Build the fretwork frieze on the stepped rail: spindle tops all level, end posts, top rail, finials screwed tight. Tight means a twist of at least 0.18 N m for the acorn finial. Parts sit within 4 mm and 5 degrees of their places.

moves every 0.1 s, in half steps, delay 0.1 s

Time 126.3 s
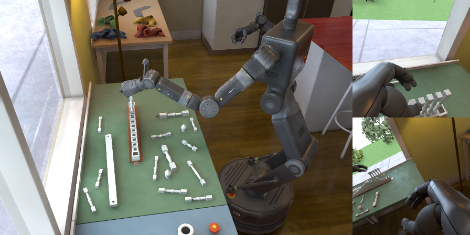C537 R599707730470550419406500535024t515527624i524566625m506566625r490540566l478539559e696711719 L438721607488574566599502516032t515477625i524430625m506430625r490460566l479461559e538716559

hold
L500506500
L500516500
L502528499
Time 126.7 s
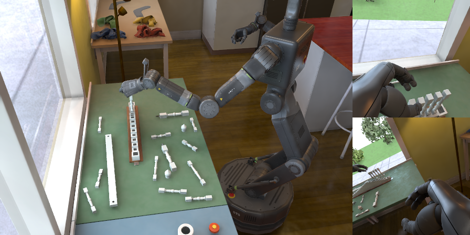C537 R599707730470550419406500535024t515527624i524566625m506566625r490540566l478539559e696711719 L438721607488574566599502516032t515477625i524430625m506430625r490460566l479461559e538716559

L502536499
L502536499
L500530500501500502500t500497500i500503500m500502500
L500524500t500495500i500502500m500501500
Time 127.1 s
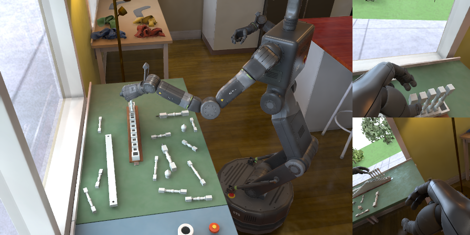C537 R599707730470550419406500535024t515527624i524566625m506566625r490540566l478539559e696711719 L438728607488574566599502516032t515477625i524430625m506430625r490460566l479461559e540718559

L500520500t500489498i499505499m500504499r500500498l500500499
Lt500498500i500501500m500501500r500500501l501500500
L502504499t500502500m500501500r500500501
Ll500500501
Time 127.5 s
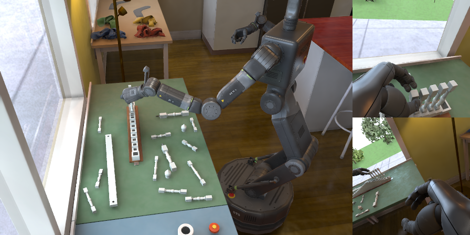C537 R599707730470550419406500535024t515527624i524566625m506566625r490540566l478539559e696711719 L438731607488574566599502516022t515470624i523433625m506432625r490460566l479461559e541719559

Lt500497500i500505500m500504500
hold
Lt500496500i500505500m500504500
Lt500497500i500505500m500504500
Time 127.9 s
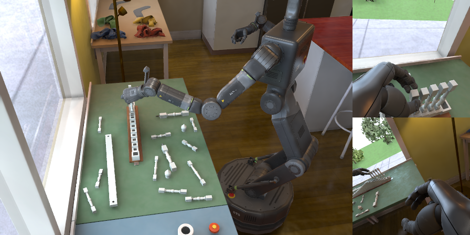C537 R599707730470550419406500535024t515527624i524566625m506566625r490540566l478539559e696711719 L438731607488574566599502516017t515469624i524437625m506436625r490460566l478461560e541719559

Lt500497500i500505500m500504500
Lt500496500i500501500m500504500
Lt500501500m500502500
Lt500493498i499505498m500502499r500500499l500500499
L500498500t501485495i499510497m500505497r500500497l501500497
Lt502480493i498511496m500508496
